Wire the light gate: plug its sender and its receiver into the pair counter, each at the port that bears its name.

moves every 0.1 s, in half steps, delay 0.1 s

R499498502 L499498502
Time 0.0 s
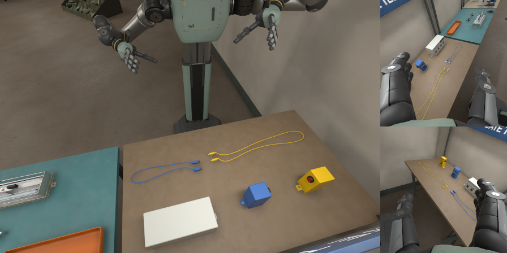C552 R442610435580533451461467414126t500425645i523574647m500574647r477574647e382626535 L557579419444548432435525572126t500576645i523426647m500426647r477426647e653574507

B503499500
L501498502 B510496500
R500500500 B520492500
B531488500
B539485501
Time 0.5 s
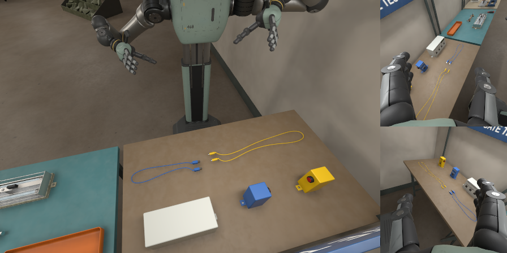C552 R441609431580533450461466414126t500425645i523574647m500574647r477574647e381626530 L556579414444547432435525571126t500576645i523426647m500426647r477426647e652574502

B546482501
B553479501
B558477500
L498500499 B559477501
B559477501
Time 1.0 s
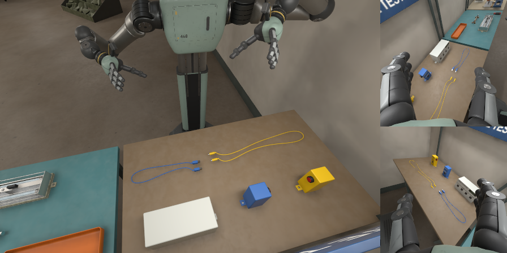C552 R432610401581533451461467414126t500425645i523574647m500574647r477574647e373626503 L547579384444548432434524571126t500576645i523426647m500426647r477426647e644574476

B558477501
B556478500
B552480500
B546482501
B538485501
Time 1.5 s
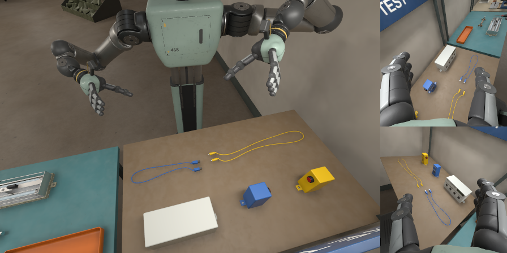C552 R424610372581533451462467414126t500425645i523574647m500574647r477574647e364626471 L539580355444548432434524571126t500576645i523426647m500426647r477426647e635574444

B530488500
B520492500
B509497500
hold
hold
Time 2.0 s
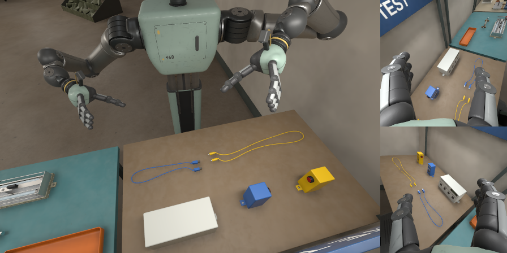C552 R420610357581533451462467414126t500425645i523574647m500574647r477574647e360626456 L535580340444548432434524571126t500576645i523426647m500426647r477426647e631574430

hold
hold
hold
hold
hold
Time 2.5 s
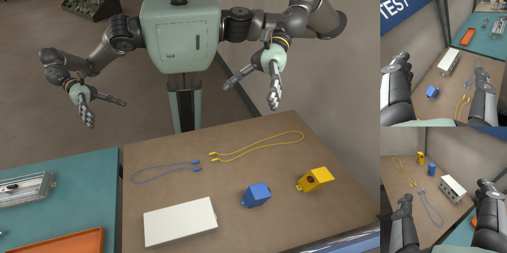C552 R420610357581533451462467414126t500425645i523574647m500574647r477574647e360626456 L535580341444548432434524571126t500576645i523426647m500426647r477426647e631574430

hold
hold
hold
R500506500e499506498 L500506500e501508498
R500520500e499520498 L500522500e501522498
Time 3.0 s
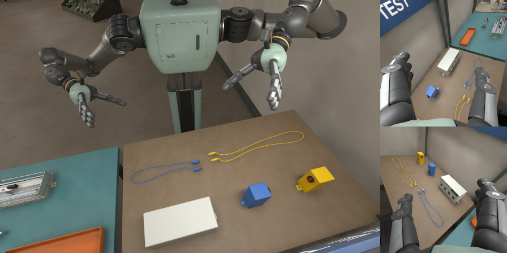C552 R420610357581533451462467414126t500425645i523574647m500574647r477574647e360626456 L536579341444548432434525571126t500576645i523426647m500426647r477426647e631574430

R499534502e500536500 L499534502e500536500
R501538504e500542500 L501538504e501540498
R501530504e499534498 L501530504e501534498
R499514502e499518498 L501516502e501518498
R499504502 L499502502
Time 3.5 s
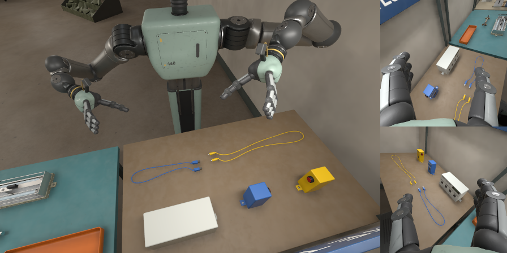C552 R420618357581533451462467414126t500425645i523574647m500574647r477574647e360634456 L536588341444548432434524571126t500576645i523426647m500426647r477426647e631582430

hold
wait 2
Ri500501499r500501499
Ri500508497r500508497
Ri500517492r500517492
Ri500524486r500524486
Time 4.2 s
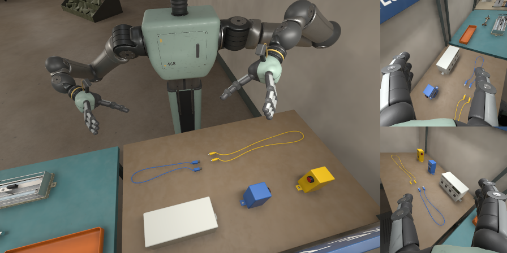C552 R420619357581533451462467414126t500425645i523578645m500574647r477578645e360634456 L535588341444548432434524571126t500576645i523426647m500426647r477426647e631582430

Ri500519487r500519487
Ri500513490r500513490
Ri500507494r500507494
hold
hold
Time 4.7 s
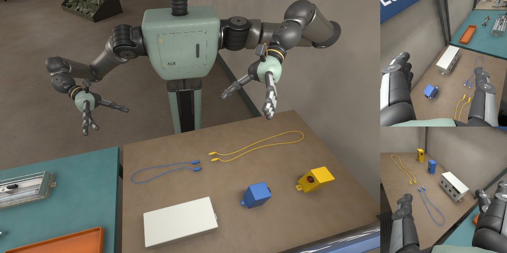C552 R420619357581533451462467414126t500424645i523602630m500574647r477602630e360634456 L535588341444548432434524571126t500576645i523426647m500426647r477426647e631582430

Li500499500r500499500
Li500493497r500493497
Li500486493r500486493
Li500482490r500482490
Li500480487r500480487
Li500485489r500485489
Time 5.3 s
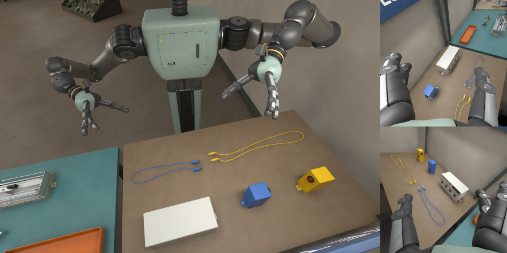C552 R420619357581533451462467414126t500424645i523603629m500574647r477603629e360634456 L535588341444548432434524571126t500576645i523411639m500426647r477411639e631582430

Li500490492r500490492
hold
hold
R504498499498498501500t500503500m500498500 L501502502503498503500t500497500m500503500
R512500495494496500500t500506500m500494500 L504504501507496506500t500494500m500506500
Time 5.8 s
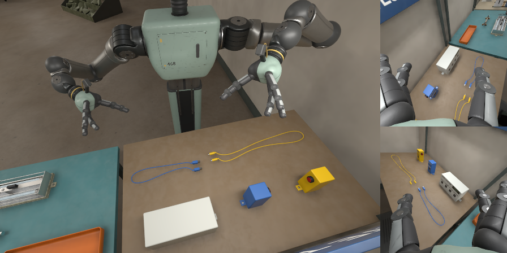C552 R420619357581533451462467414126t500425645i523603629m500574647r477603629e360634456 L535588341444548432434524571126t500576645i523398629m500426647r477398629e631582430

R521502492487492500500t500509500m500491500 L507506498511492512500t500491500m500509500
R527502487484488499500t500510500m500490500 L508510494518486518500t500490500m500510500
R534504485481486501500t500510500m500490500 L510512495521484521500t500490500m500511500
R539504482479484502500t500508500m500489500 L510514495522484523500t500492500m500511500
R542504483477484501500t500506499m500489499 L512514495522482523500t500493500m500511500
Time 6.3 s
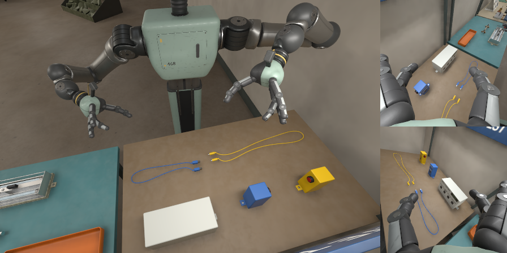C552 R428619354585527456471454416104t500438646i523603629m500560647r477603629e360635452 L537591340444550434425503566104t500562646i523398629m500441647r477398629e631583430

R544504484475482501500t500506499m500489499 L512514493522482523500t500494500m500511500
R546504485474482503500t500506500m500490500 L512514493522482523500t500494499m500511498
R548502485476484503500t500507500m500489500 L512514495522482523500t500493499m500511494
R550502486474484503500t500508500m500489500 L512516495524482524500t500492499m500511489
R550502488474482503500t500509500m500488500 L514516496524482524500t500491500m500511487
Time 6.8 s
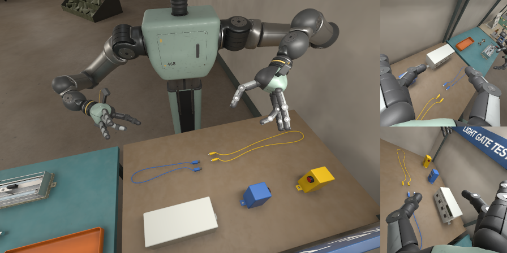C552 R439620349591521464484437424082t500445645i523603629m500545647r477603629e358635443 L540595337444552435418476552080t500554645i523398629m500457645r477398629e632584432

R549502490474482503500t500509499m500488500e488486457 L514516496523482521500t500491497m500510490
R550502492474484503500t500509500m500488500 L514516496523480521500t500491493m500510494
R552502495475484505500t500509500m500488500 L514516496523480521500t500491490m500510497
R552502495475484505500t500509500m500488500 L514516496523480521500t500491488m500509499
R549502496474484505500t500510500m500489500 L512516495523482521500t500490490m500505500
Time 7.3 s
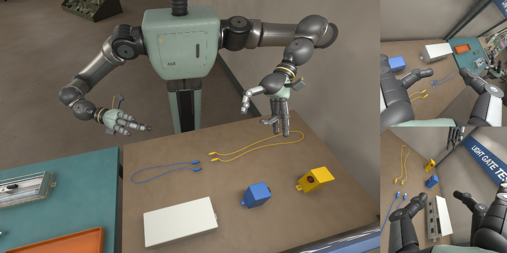C552 R454621346596517476500419442050t500458645i523603629m500526647r477603629e356633431 L545600335444554438419446525047t500539638i523398629m500475631r477398629e632585433

R551502498474484505500t500511500m500495500 L514516496522480523500t500490493m500505500
R550504500475484505500t500512500m500496500 L514516496521480521500t500492497m500505500
R549504502475484505500t500512500 L513518498521480521500t500493499
R549506502474482505500t500512500 L513518498523480521500t500494500
R547506504475484505500t500504499m500494498 L516518496523480521500t500494500
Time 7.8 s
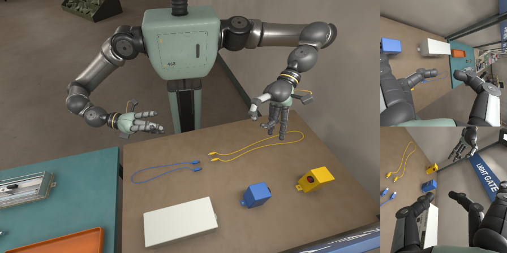C552 R469623345598517487512408464027t500473645i523603629m500517647r477603629e357632417 L548606333444556439431428497027t500527629i523398629m500482631r477398629e632586435

R546506505475484505500t500514495i500496504m500477490r500496504 L516518496523480521500
R546508507475484505500t500502500i500500501m500501500r500500501 L515516498523480521500t500496500
R546508507473484507500t500503501 L515518498523478521500t500496500
R543510509475484507500m500512505 L513520498523478521500t500500499m500503499
R539512509475484507500t500501501i500501499r500501499 L513518498521480519500t500495497i500504503m500510495r500504503
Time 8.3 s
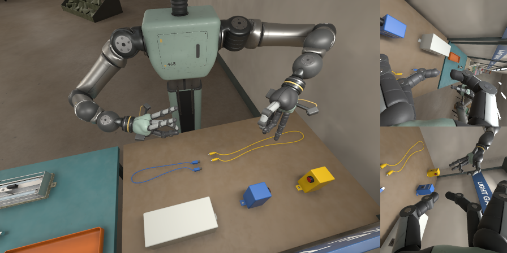C552 R482625346598521498520403489015t500481644i523601630m500514645r477601630e364635403 L553611332444558441450419468020t500521629i523398629m500483630r477398629e632586436

R539512509475482507500 L515518498521480519500t500498500i500499500m500500501r500499500
R536514511475482507500 L516520501523478519500t500496499i500501501m500503499r500501501
R536514511475484507500i500502498r500502498 L516520501523478521500t500500501i500498498m500495502r500498498
R534516512475484507500 L515518500521478521500t500500501i500499499r500499499
R532518512475484507500 L515520500521478519500
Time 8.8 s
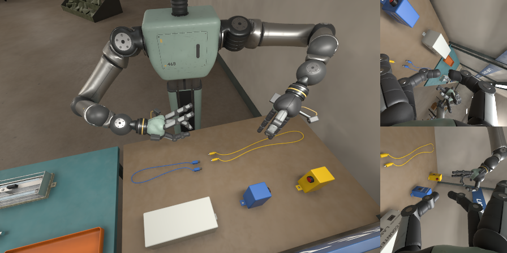C552 R492630348596528508527405516017t500482645i523601631m500516647r477601631e371636392 L557617331444560443474422443015t500518628i523399630m500486629r477399630e632586438

R528520510477484508500 L516520501523478519500m500498501
R526520512475482507500 L516520501523476519500
R524522511475484507500 L516520501521478519500
R522524511477484508500 L516520501521478519500
R518524510476484510500 L516520501521476519500
